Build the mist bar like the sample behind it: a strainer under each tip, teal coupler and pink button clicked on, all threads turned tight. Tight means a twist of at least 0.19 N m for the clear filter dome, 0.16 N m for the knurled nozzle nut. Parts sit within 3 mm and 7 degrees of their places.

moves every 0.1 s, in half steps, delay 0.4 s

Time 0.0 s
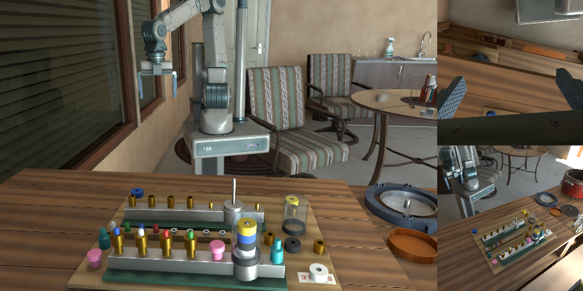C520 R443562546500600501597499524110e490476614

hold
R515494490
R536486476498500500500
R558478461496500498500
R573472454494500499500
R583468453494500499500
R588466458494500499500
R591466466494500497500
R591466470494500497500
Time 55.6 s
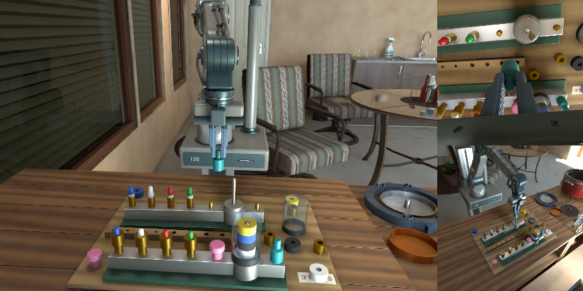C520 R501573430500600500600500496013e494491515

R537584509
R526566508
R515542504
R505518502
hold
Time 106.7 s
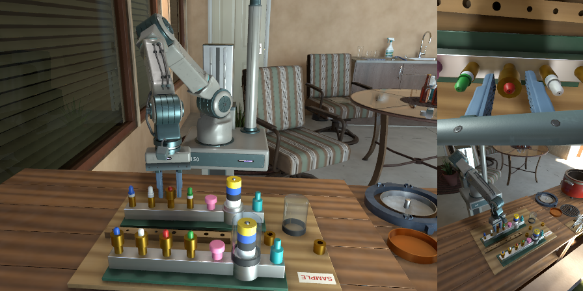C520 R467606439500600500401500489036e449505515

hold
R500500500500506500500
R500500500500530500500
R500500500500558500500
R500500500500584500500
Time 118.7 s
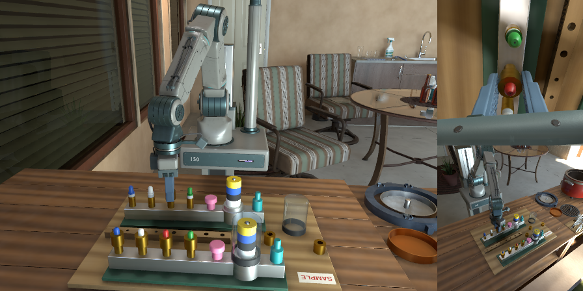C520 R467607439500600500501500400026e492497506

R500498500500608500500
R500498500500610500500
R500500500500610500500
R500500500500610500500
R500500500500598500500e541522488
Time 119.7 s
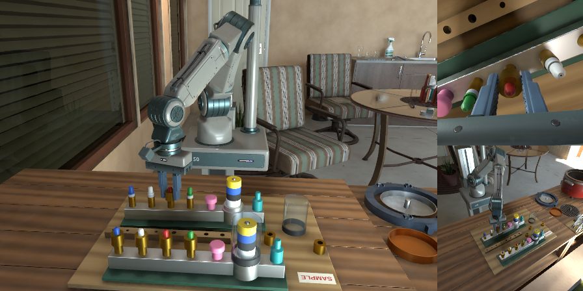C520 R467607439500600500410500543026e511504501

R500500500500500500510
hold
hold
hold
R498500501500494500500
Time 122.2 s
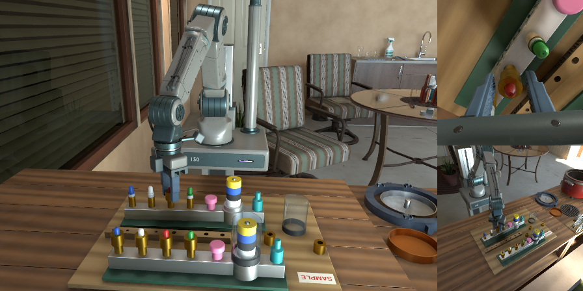C520 R467607439500600500574500433036e489497507

R498500501500390500500
R499500503500390500500
R500500500500390500500
R500500500500392500500
R500500500501392502500
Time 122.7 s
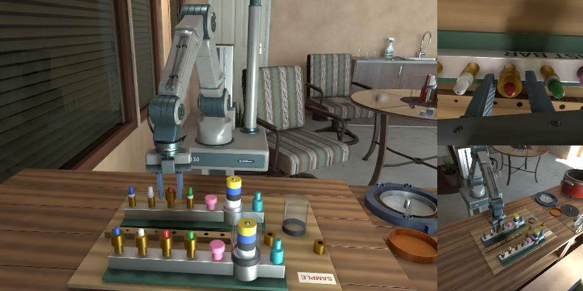C520 R467607439500600500598500519036e482496509

R500500500501390502500
R500500500500390500500
R500500500500390500500
R500502500500392500500
R500502500500392500500
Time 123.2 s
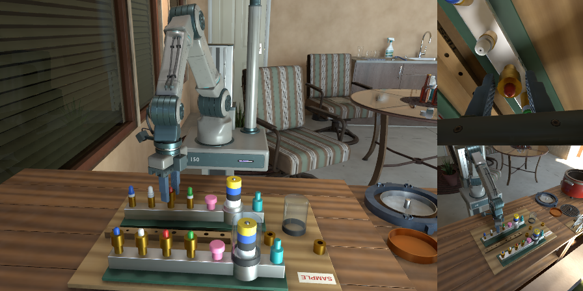C520 R467607439500600500534500594036e474497510

R500500500500390500500
R500498500500390500500
R500500500500392500500
R499502498500396500500
R500502500500414500500e464514503
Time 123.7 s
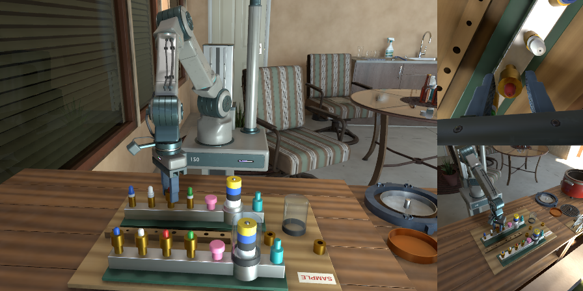C520 R467607439500600500437500578036e464499512

R500500500498436501500e460518505
R500500500498466501500
R498500501500490500500
hold
R500500500500500500481
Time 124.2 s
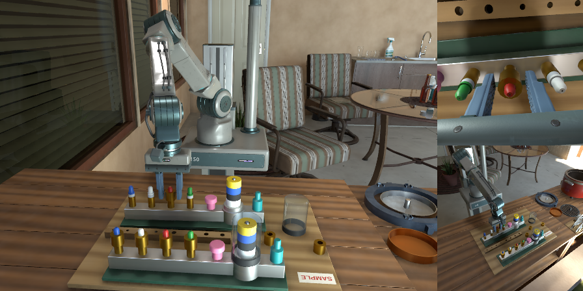C520 R467607439500600500400500498036e455502513

R500500500
hold
hold
R500500500500506500500
R500500500500530500500
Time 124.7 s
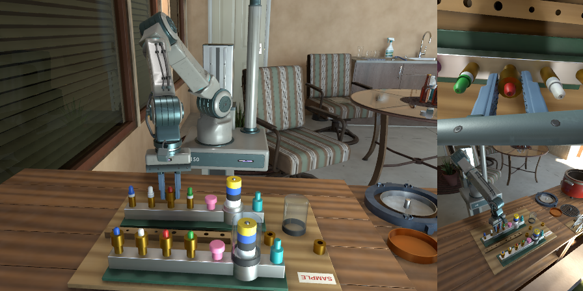C520 R467607439500600500401500488027e452504514

R500500500500560500500
R500500500500586500500
R500500500500602500500
R500500500499608498500
R500500500499608498500
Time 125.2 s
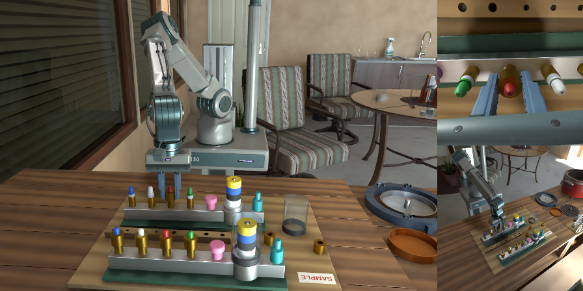C520 R467607439500600500400500504026e453503514

R500498500499608498500
R500498500499610498500
R500498500499610498500
R500498500499610498500
R500498500497610499500
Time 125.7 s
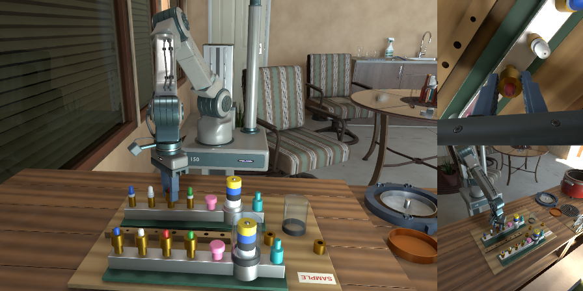C520 R467607439500600500446500584026e461500512

R500498500498610501500
R500498500500608500500
R500498500500608500500
R500498500500610500500
R501498502499610498500
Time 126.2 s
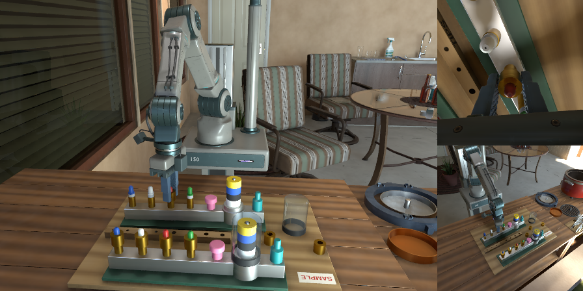C520 R467608439500600500545500589026e471497511

R501498502499610498500
R501498502500610500500
R501498502500608500500
R501498502499608498500
R501498502499610498500
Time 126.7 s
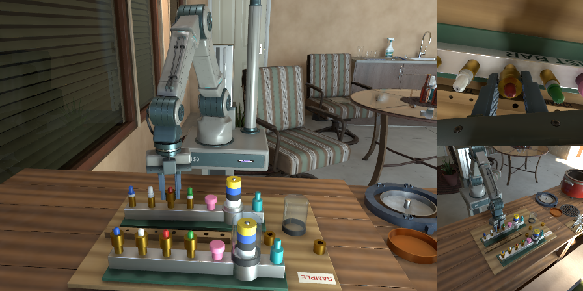C520 R467608439500600500600500508026e479496509

R501498502499610498500
R501498502499610498500
R501498502499610498500
R501498502499610498500
R501498502500610500500
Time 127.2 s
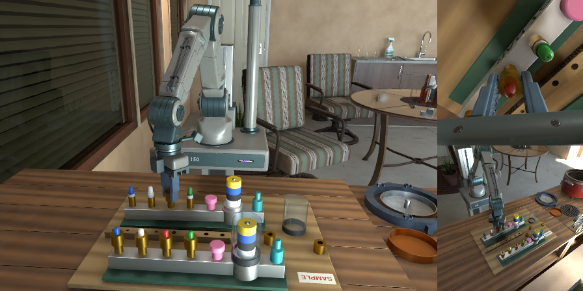C520 R467608439500600500559500419026e488497507

R498498501500612500500
R498500501500612500500
R499500503500614500500
R501500502500612500500
R501502502500612500500
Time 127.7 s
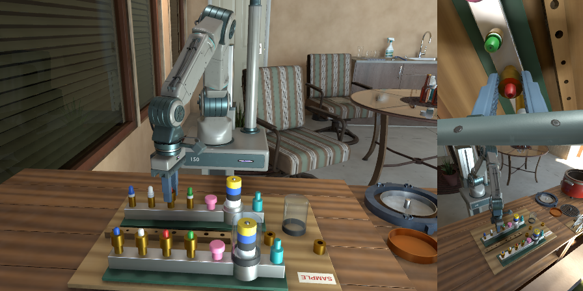C520 R467607439500600501462501407027e497498505

R501502502500612500500
R500502500500610500500
R500502500500608500500
R500502500500590500500e542526485
R500502500500566500500e542530485
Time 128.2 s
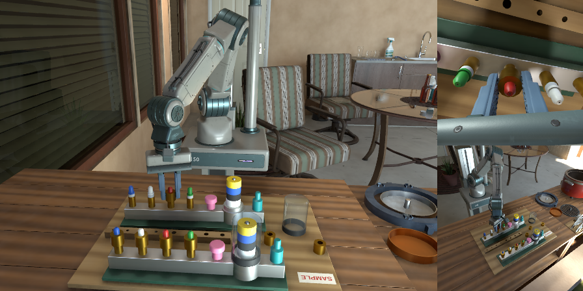C520 R467607439500600500401500485027e506502502

R500502500500538500500
hold
hold
hold
hold
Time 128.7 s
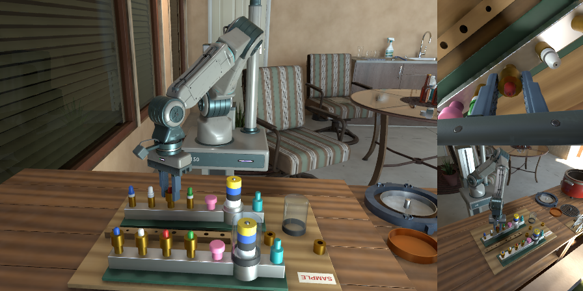C520 R467607439499600500419500559027e516507499

R499504503502516499500e536534483
R499504503502528499500e574574469
R497506503502534499500e589606459
R498506501500532500500e585628459
R497504499501520502500e554596473
hold
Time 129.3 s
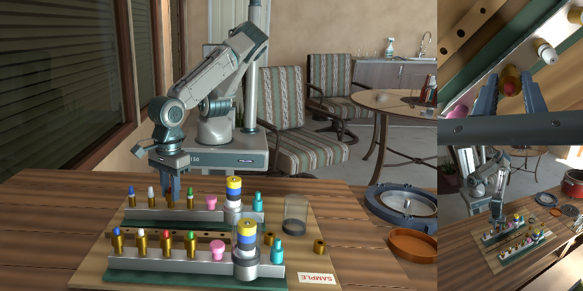C520 R467607439500600500425500567027e520510498

R498504501
hold
R498504501500504500512
hold
hold
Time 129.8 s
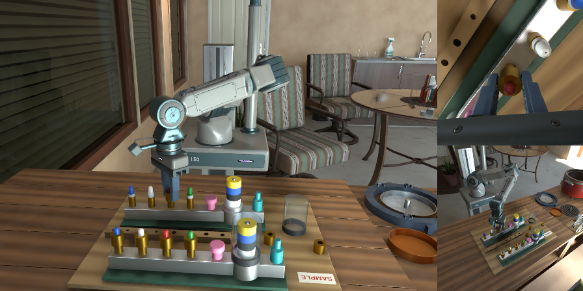C520 R467607439500600500437500578026e536532491

hold
R500496500
R500472500e504502500
R502448499500496500500e508500503
R517438494500474500500e508484514
R533438489500448500500e508468523
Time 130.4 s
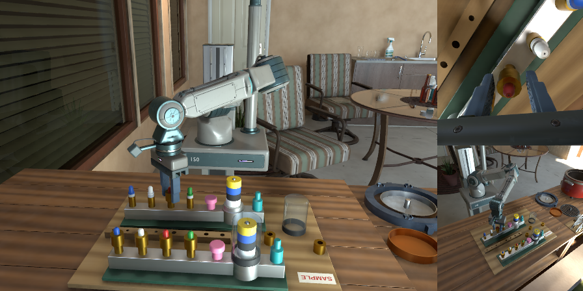C520 R467607439500600500438500579038e536533491

R547454483500424500500e510464526
R556474479500408500500e512468525
R562484476500402500500e512472525
R564486477500402500500e509472524
R563484478500400500500e506474522
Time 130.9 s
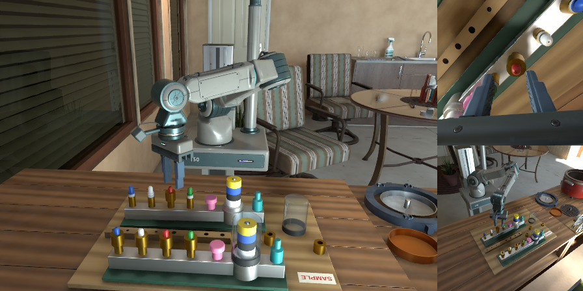C520 R470595438500600500424500565038e538529493

R562486476499400498500e505476520
R562486476499400498500
R562486476500400500500
R563490475500400500500
R563496475500402500500e500490509
